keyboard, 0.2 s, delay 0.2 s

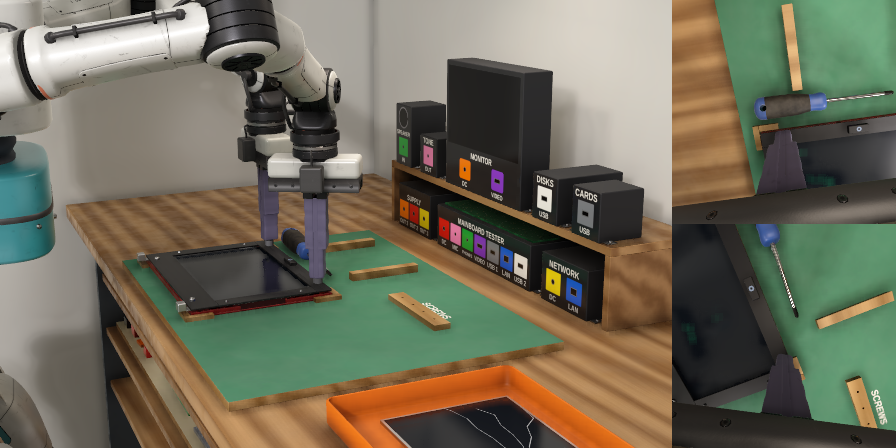R -34 441 1429, 0 100 0, 99 0 -13, 0. L -116 440 1633, 0 100 0, 38 0 -92, 0. Base. Camera 489, 0 25 97, 100 2 0

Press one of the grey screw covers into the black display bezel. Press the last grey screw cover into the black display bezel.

L> a1 f5
